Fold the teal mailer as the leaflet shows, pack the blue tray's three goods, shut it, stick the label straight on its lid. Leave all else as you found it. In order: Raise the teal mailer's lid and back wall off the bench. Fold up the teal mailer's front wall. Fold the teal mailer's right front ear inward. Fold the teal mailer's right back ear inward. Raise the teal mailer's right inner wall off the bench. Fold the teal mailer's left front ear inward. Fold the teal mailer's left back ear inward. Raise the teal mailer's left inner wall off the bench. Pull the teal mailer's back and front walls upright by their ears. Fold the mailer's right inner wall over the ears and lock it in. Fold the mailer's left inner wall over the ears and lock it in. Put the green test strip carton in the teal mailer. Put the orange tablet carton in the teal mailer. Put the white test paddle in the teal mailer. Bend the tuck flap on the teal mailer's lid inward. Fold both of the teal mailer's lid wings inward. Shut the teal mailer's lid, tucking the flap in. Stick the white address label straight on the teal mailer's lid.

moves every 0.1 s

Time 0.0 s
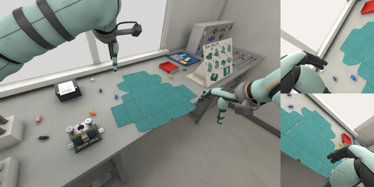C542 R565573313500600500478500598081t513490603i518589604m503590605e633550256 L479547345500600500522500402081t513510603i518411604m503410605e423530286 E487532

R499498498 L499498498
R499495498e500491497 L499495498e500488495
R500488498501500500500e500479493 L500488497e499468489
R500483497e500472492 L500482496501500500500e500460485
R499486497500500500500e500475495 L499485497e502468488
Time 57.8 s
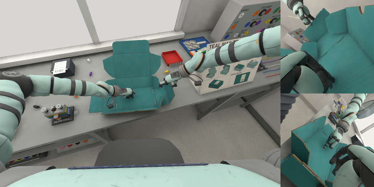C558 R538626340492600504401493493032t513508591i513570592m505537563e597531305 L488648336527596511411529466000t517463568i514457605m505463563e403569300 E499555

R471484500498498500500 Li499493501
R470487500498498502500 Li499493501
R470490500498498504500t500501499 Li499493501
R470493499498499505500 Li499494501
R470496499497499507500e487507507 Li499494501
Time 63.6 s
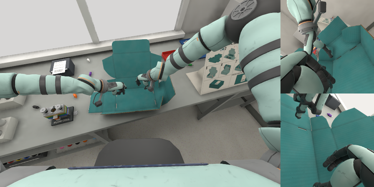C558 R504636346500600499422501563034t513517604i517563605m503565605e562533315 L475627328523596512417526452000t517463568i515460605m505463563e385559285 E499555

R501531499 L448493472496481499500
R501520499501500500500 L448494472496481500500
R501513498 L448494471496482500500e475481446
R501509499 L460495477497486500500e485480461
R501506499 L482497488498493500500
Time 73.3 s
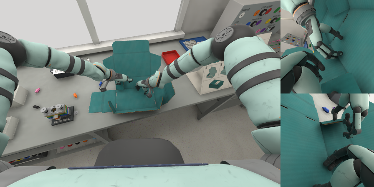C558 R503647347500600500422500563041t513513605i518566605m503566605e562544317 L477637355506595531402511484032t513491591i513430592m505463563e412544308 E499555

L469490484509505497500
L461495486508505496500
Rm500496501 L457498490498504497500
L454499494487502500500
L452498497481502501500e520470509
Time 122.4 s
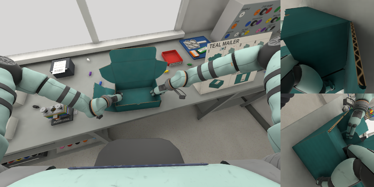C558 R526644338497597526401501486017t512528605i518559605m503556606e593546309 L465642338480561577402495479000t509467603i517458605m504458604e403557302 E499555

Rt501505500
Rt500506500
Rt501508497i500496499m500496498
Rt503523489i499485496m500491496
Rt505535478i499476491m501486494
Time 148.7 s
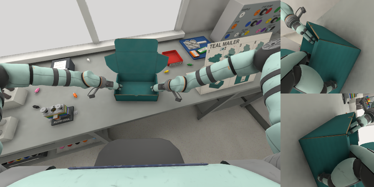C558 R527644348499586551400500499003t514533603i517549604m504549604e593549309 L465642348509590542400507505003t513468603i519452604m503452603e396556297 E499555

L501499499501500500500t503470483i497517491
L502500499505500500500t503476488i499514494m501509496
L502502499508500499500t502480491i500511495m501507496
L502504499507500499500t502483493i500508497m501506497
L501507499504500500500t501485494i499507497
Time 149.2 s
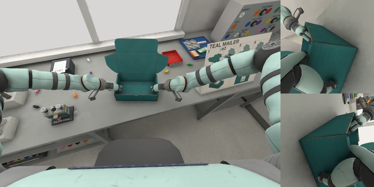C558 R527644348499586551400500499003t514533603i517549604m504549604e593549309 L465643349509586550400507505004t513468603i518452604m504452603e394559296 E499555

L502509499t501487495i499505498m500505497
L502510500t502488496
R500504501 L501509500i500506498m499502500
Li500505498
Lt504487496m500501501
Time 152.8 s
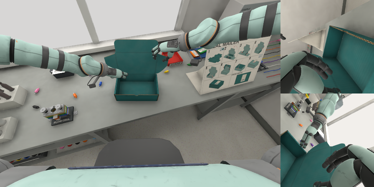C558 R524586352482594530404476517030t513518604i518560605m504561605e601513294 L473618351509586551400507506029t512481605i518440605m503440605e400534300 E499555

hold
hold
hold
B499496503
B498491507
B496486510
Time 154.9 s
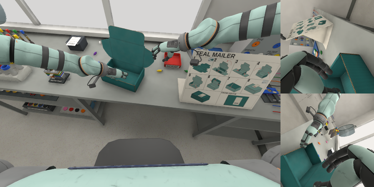C558 R524586352482594530404476517030t513518604i518560605m504561605e599513294 L473618351509586551400507506029t512481605i518440605m503440605e398534303 E499555

B484430551
B485429552
B485429552
B484429552
B484429551
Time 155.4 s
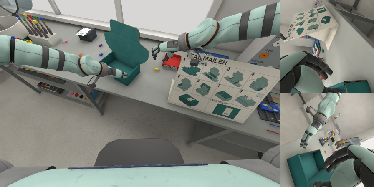C558 R524586352482594530404476517030t513518604i518560605m504561605e599513294 L473618351509586551400507506029t512481605i518440605m503440605e398534303 E499555

B484429551
B485431550
B485432549
B485434548
B486437547
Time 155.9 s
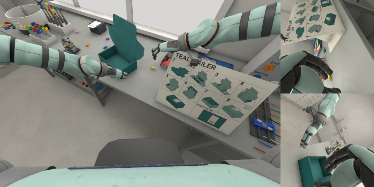C558 R523586352482594530404476517030t513518604i518560605m504561605e598513294 L473618351509586551400507506029t512481605i518440605m503440605e398534303 E499555

B486439545
B487442542
L499499499 B487445540
B488448538
B489452535
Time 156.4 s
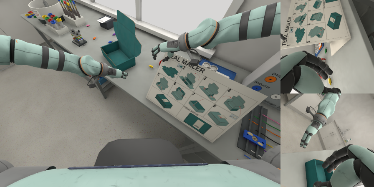C558 R523586352482594530405476517030t513518604i518560605m504561605e599513294 L473618351509586551400507506029t512481605i518440605m503440605e398534302 E499555

B490457532
B490461529
B491465525
B493470522
B494475519
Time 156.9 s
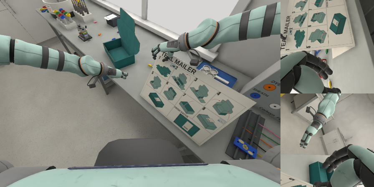C558 R523586352482594530405476517030t513518604i518560605m504561605e600513295 L473618351509586551400507506029t512481605i518440605m503440605e399534301 E499555

B495480515
B496484511
B497489507
B498495504
hold
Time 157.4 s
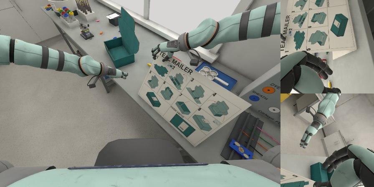C558 R523586352482594530405476517030t513518604i518560605m504561605e600513295 L473618351509586551400507506029t512481605i518440605m503440605e399534300 E499555

hold
hold
hold
hold
hold
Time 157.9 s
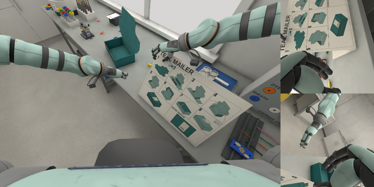C558 R524586352482594530404476517030t513518604i518560605m504561605e601513294 L473618351509586551400507506029t512481605i518440605m503440605e400534299 E499555

R500497498 L500500499
Re499502500 L500505499e500508502
R499498499e499504499 L500510499e500512503
Re499505498 L499513499e499514503
R500498500e500505498 L500510500e499513503
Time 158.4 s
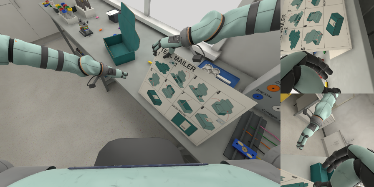C559 R524581350482594530404476517030t513518604i518560605m504561605e601509292 L473618349509586551400507506029t512481605i518440605m503440605e400534298 E499555

R500499499e500505499 L500507499e499510502
Re499503500 Le499506501
hold
R500498498
hold
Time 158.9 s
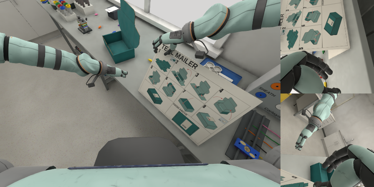C559 R524578349482594530404476517030t513518604i518560605m504561605e601508290 L473617348509586551400507506029t512481605i518440605m503440605e400533298 E499555

hold
R496475506499505506500t500498500i500502500m500502500
R493451513499510513500t500492500i500508500m500507500
R496447518498515516500t500487500i500513500m500513500
R502454522497519518500t500485500i500515500m500514500
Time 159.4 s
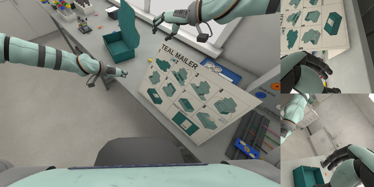C559 R522560356470590532415459534047t513510604i518569605m504569605e603505287 L473617348509586551400507506029t512481605i518440605m503440605e400533298 E499555

R510469527496522518500i500510500
R518484529495524518500
R529499528494526516500
R538512525493527514500
R544520521492527512500
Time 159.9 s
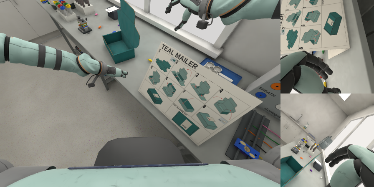C559 R536558371460583539456446572062t513502604i518577605m503577605e608510285 L473617348509586551400507506029t512481605i518440605m503440605e400533298 E499555

R548524517491526510500
R550527510491524507500
R551528504490523506500e507504494
R550529501489521505500
R550530499489520504500
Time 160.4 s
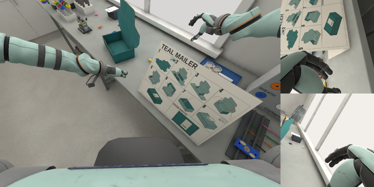C559 R561571376465585539496457590063t513501604i518577605m503577605e614514281 L473617348509586551400507506029t512481605i518440605m503440605e399533298 E499555

R548532495490519503500
R545535491490517503500
R543538487490515502500e511516495
R541538485490514502500e511518495
R540538484489514502500e509517496
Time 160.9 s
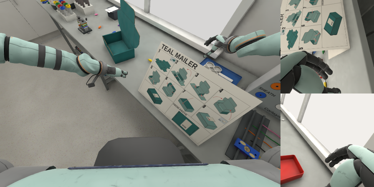C559 R588594370471591531530478593063t513501604i518577605m503577605e620521277 L473617348509586551400507506029t512481605i518440605m503440605e399533298 E499555

R539538483489514502500
R537538480490513501500e508515495
R536537477490512501500e507514496
R536538475490511502500e505513498
R533535477491510502500e504513499
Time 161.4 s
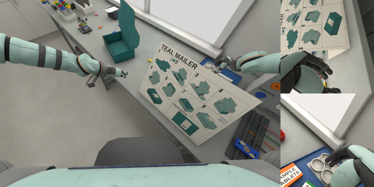C559 R609617358473595519551497586063t513501604i518577605m503577605e624529274 L473617348509586551400507506029t512481605i518440605m503440605e399534298 E499555

R520521485494507501500e502509500
R506505495
hold
R498497499
hold
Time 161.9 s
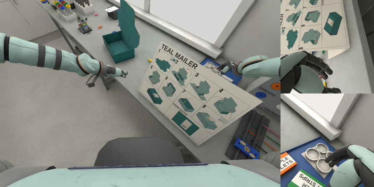C559 R613620356474595517555500584063t513501604i518577605m503577605e625531274 L473617348509586551400507506029t512481605i518440605m503440605e399533298 E499555

hold
R499498499
R498498499
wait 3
R499512499
R499527499
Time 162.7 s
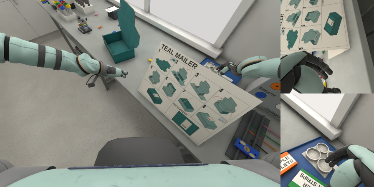C559 R612622356474595517555500584063t513501604i518577605m503577605e625532275 L473617348509586551400507506029t512481605i518440605m503440605e399533298 E499555

R499533500
R500532500
R500523499
R499514498
R499507498
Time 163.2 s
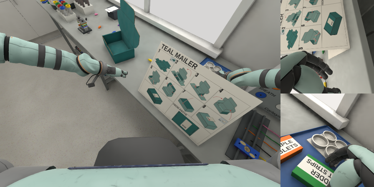C559 R612637356474595516555501584063t513501604i518577605m503577605e624544278 L473617348509586551400507506029t512481605i518440605m503440605e399533298 E499555

R499502499
R499500499
hold
Rm500501501
hold
Rt500504500i500496500m500497501
Rt500507500i500494500m500495500
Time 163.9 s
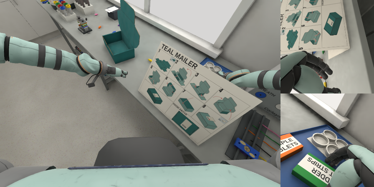C559 R613638357474595517555500584060t513503604i518575605m504576605e624545279 L473617348509586551400507506029t512481605i518440605m503440605e399533298 E499555

hold
Rt500506500i500494500m500495500
Rt500505500i500495500m500495500
Rt500505500i500495500
Rt499500500i500500501m499495500
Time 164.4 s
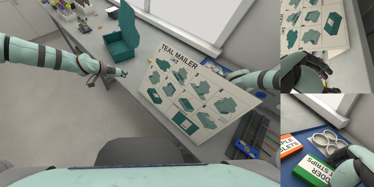C559 R613638356474595517555500584048t513509604i518569605m504571605e624545278 L473617348509586551400507506029t512481605i518440605m503440605e399533298 E499555

Rm499495500
hold
Ri500502499m500495500
Rt500503500i500501499m500500501
Rt501508500i500499499m500499500
Rt501512499i500495500m500498500
Rt501512499i500494500m500497500
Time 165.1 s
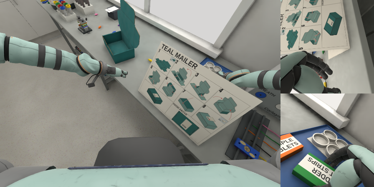C559 R612638356474595517555500584046t513511604i518570605m504570605e624545278 L473617348509586551400507506029t512481605i518440605m503440605e399533298 E499555

Rt500511499i500493500m500494500
Rt500511499
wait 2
R499494498
R499487498
R499477499
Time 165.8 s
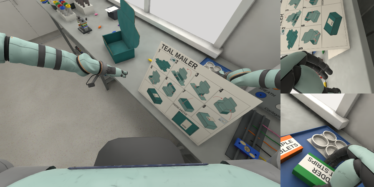C559 R612637356474595517555500584045t513511604i518569605m504569605e624543278 L473617348509586551400507506029t512481605i518440605m503440605e399533298 E499555

R499468499e499476497 Le501501501
R499458499e499469493
R499450499e501469487
R497445500500499500500e503474482
R495442501500498500500e504480480
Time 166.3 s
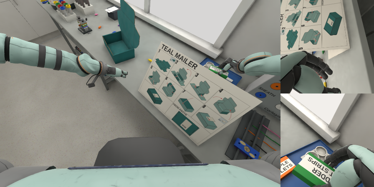C559 R612613357474595517554500584045t513511604i518569605m504569605e626528271 L473617348509586551400507506029t512481605i518440605m503440605e399533298 E499555

R494441502500497500500
R493441502499497500500
R493441502499497500500
R491441501500497500500
R486443498500497500500
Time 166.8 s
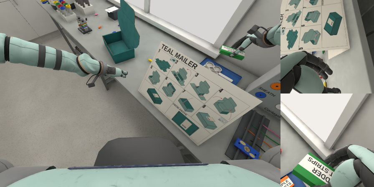C559 R609584358473595515550500586045t513511604i518569605m504569605e627520261 L473617348509586551400507506029t512481605i518440605m503440605e399533298 E499555

R478446496500496500500
R467455492500495500500
R458464487500495500500
R450474484500495500500
R447482482500494501500e493488506
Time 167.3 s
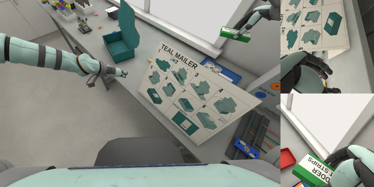C559 R590559353473595513542499591045t513511604i518569605m504569605e626516259 L473617348509586551400507506029t512481605i518440605m503440605e399533298 E499555

R445486481500494501500
R445488481499494500500
R445488481499494500500
R449488482500494501500
R469492489
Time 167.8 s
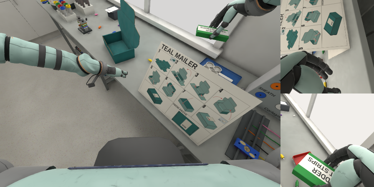C559 R561553343471595510532500595045t513511604i518569605m504569605e621509264 L473617348509586551400507506029t512481605i518440605m503440605e400533298 E499555

R490497496
R499499498
hold
hold
R500498499 B504503501
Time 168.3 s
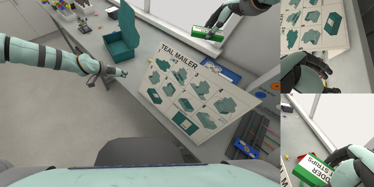C559 R558553342470595510531500595045t513511604i518569605m504569605e620508265 L473617348509586551400507506029t512481605i518440605m503440605e399533298 E499555

B512509503
B521516506
B529522508
B536527509
B541531511
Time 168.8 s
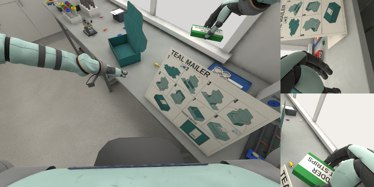C559 R557552343470595510531500595045t513511604i518569605m504569605e616508270 L472617349509586551400507506029t512481605i518440605m503440605e396534301 E499555

B546535513
B550538514
R499498498500500499500 B552539514
B552540514
B552539514
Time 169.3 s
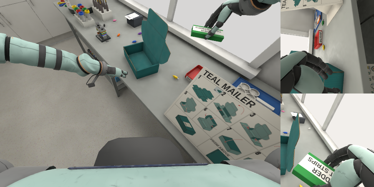C559 R558553343471595509531500595045t513511604i518569605m504569605e617508269 L473617349509586551400507506029t512481605i518440605m503440605e397534300 E499555

B550538513
B546535512
B542532511
B536527510
B529522508
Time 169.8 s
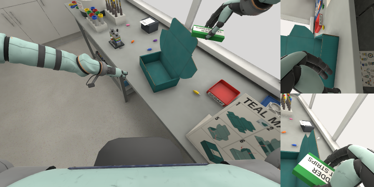C559 R558552342471595509531500595045t513511604i518569605m504569605e621508264 L473618348509586551400508506029t512481605i518440605m503440605e400533297 E499555

B521516506
B513509504
hold
hold
hold
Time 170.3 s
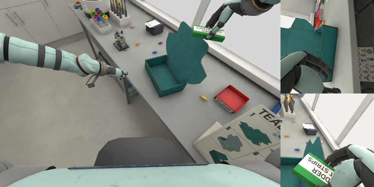C559 R558552342471595509531500595045t513511604i518569605m504569605e620508264 L473617348509586551400507506029t512481605i518440605m503440605e400533297 E499555

hold
hold
hold
L499499500
hold
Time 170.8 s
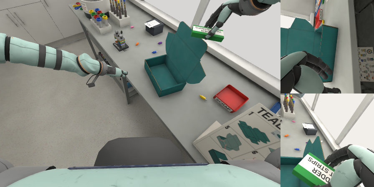C559 R558553342471595509531500595045t513511604i518569605m504569605e620508265 L473617348509586551400507506029t512481605i518440605m503440605e400533298 E499555

hold
hold
R487514513500501500500
R474530528500503500500
R468536533500504500500
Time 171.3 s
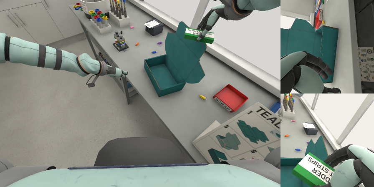C559 R553559349471595510533500594045t513511604i518569605m504569605e614507275 L473617349509586551400507506029t512481605i518440605m503440605e399533299 E499555

R468536532501504500500
R469536531501503500500
R471537529501503500500
R476540526501503501500
R480545522501503501500e471524532
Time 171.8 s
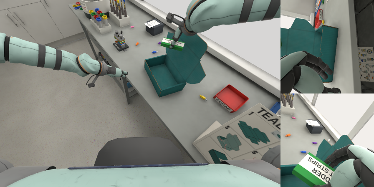C559 R537580365472595511539500592045t513511604i518569605m504569605e597512296 L473617348509586551400507506029t512481605i518440605m503440605e400533298 E499555

R488551517501503500500e476528527
R495554512501503500500e481533523
R499555508501503501500
R501552505501503500500
R501532502
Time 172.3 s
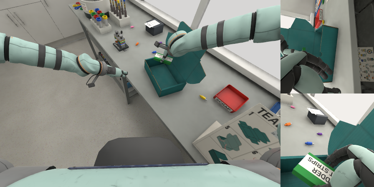C559 R534609373472595513544500590045t513511604i518569605m504569605e588529307 L473617348509586551400507506029t512481605i518440605m503440605e400533298 E499555

R501510499
R500500498
hold
R500502499
R501520500
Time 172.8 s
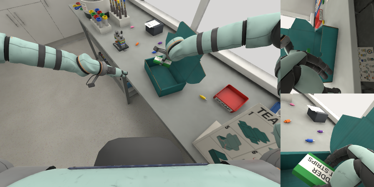C559 R534613373473595514544499590045t513511604i518569605m504569605e587532308 L473617348509586551400507506029t512481605i518440605m503440605e400533298 E499555

R500539500e492528507
R500546499e490534507
R500545498e490534505
R500532498
R500518498
